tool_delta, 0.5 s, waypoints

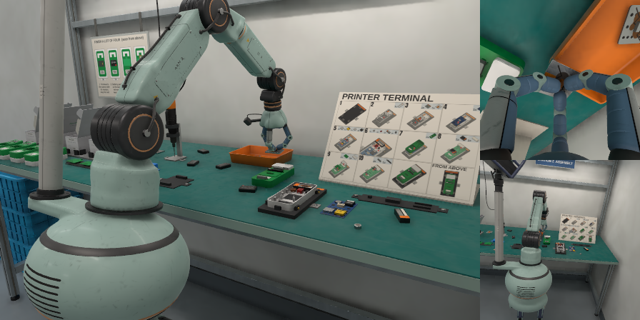R 112 305 1289, 4 99 14, 42 -14 90, 9, tips 0 -8 132, 12 7 132, -13 7 132. Base. Camera 1172, -1 25 97, 100 4 0

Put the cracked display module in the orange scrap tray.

R544581513499501496491t500504497i493496494m507496496 B500500500
